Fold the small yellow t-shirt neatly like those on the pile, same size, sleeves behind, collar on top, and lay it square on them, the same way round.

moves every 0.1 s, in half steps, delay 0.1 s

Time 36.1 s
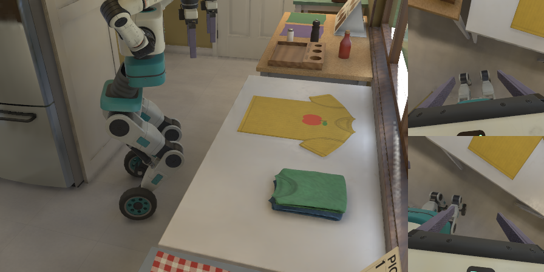C533 R486645637500600500510500401128e421595602 L506657716500600500511500401128e483602786

hold
B500500498
B500500492
B501500484
B502500476
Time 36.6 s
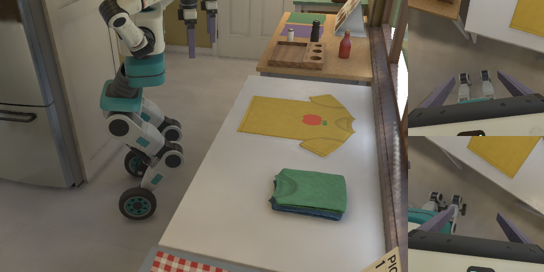C533 R484645636500600500509500400128e420595602 L506657714500600500509500400128e484602785

B502500468
R499500498 B502500461
L499500498 B502500455
B503500448
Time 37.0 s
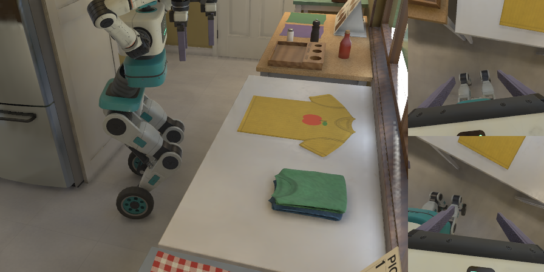C533 R476645629500600500498500400128e410595602 L505657704500600500498500400128e491602778

B503500442
B504500437
B504499432
B504499428
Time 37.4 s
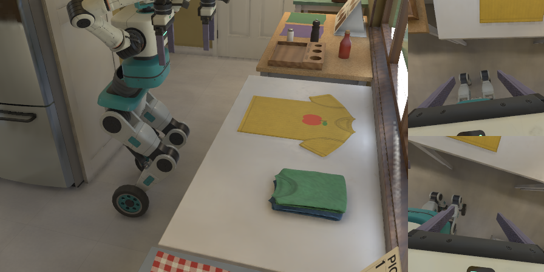C533 R459645618500600500479500402128e390595604 L502657687500600500480500402128e501602763

R499500498 L499500498 B504500425
B504500423
B504500421
B504500420
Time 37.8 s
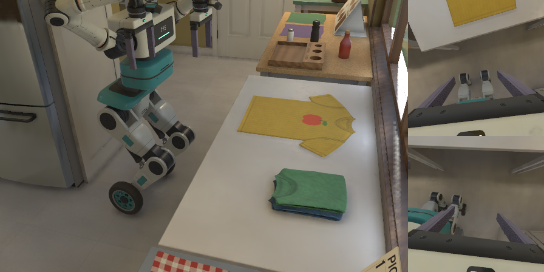C533 R436645610500600500457500410128e366595612 L494657667500600501457500410128e511602741

R498500501 B505500420
B505499420
B504499422
B504500424
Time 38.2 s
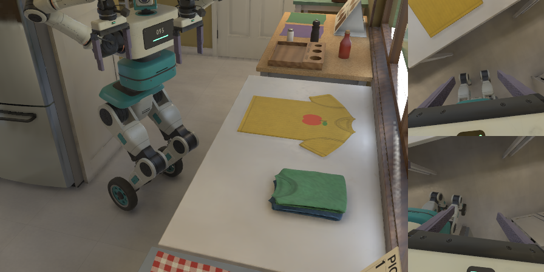C533 R410645608500600500436500423128e343595627 L480657648500600501436500423128e515602716

R500500500 B504500427
B504500430
B504500435
B503500440
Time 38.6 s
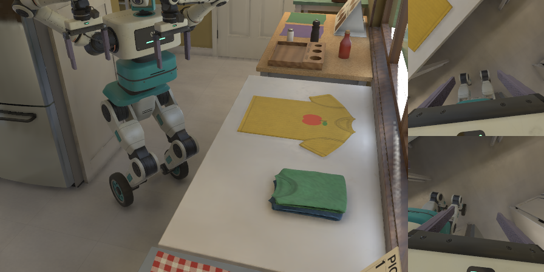C533 R387645611500600500420500440128e325595646 L465657635500600501421501439128e514602693

B503500446
B503500452
R502500499 B502500458
B502499465
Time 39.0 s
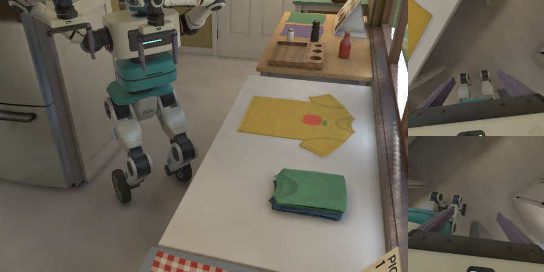C533 R371645617500600500412500453128e315595662 L451657627500600501412500453128e509602676

B502499473
L502500499 B501500481
B500501488
R503498500 B501500495
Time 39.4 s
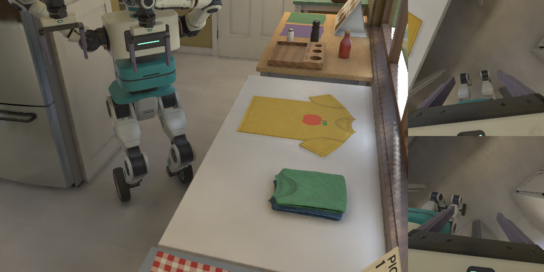C533 R364645620500600500408500460128e311595671 L445657625500600500408500460128e506602667

B508500499
B520500501
L503502497 B534500500
B545500499
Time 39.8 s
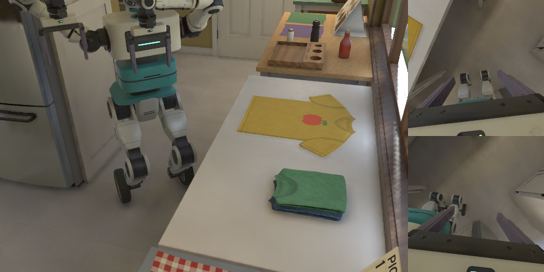C533 R366645615500600500408500461128e313595668 L447657619500600500408500460128e507602663

B553500499
B558500500
B560500500
B559500499
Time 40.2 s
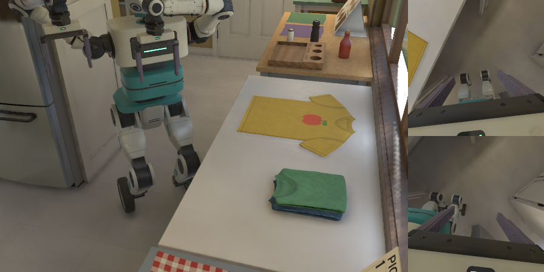C533 R375645593500600500408500461128e322595647 L457657597500600500408500460128e516602642

B555500499
B547500500
B537500500
B526500500
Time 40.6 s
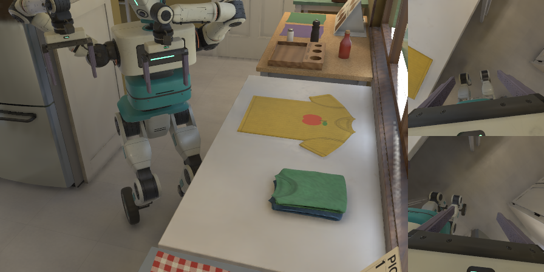C533 R385645571500600500408500461128e332595624 L466658575500600501408500461128e526602619

B513500500
B504500503
R498500504 B502500512
B507500525
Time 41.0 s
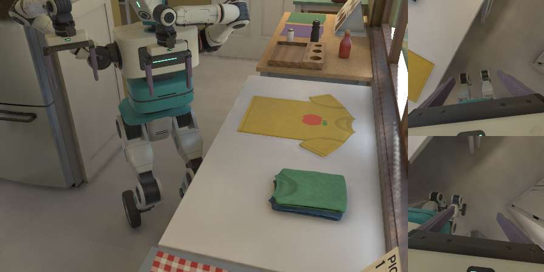C533 R387645566500600500408500460128e335595617 L468657571500600500408500460128e529603613

R503502497 B512500538
B516501548
L503500500 B519501557
R502498499 B521501564
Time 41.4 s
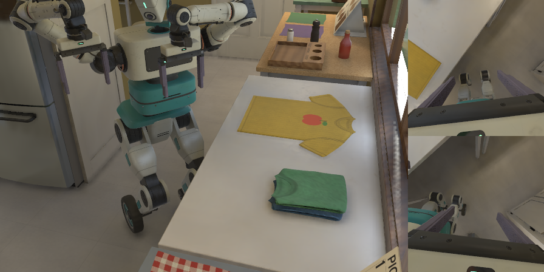C533 R402645555500600500414500449128e342595602 L482657570500600500414500449128e535602618

B522501570
B523502573
R501500502 B523502574
B523501573
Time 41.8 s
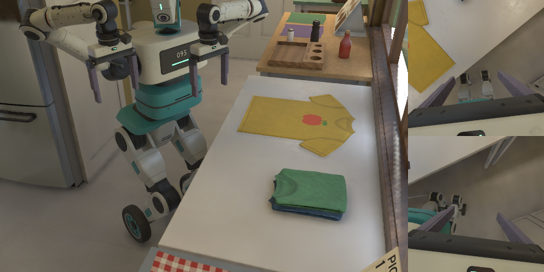C533 R432645539500600500427500431128e362595573 L506657571500600500428500431128e547602630

B522501570
B520501564
B517501557
B515501548
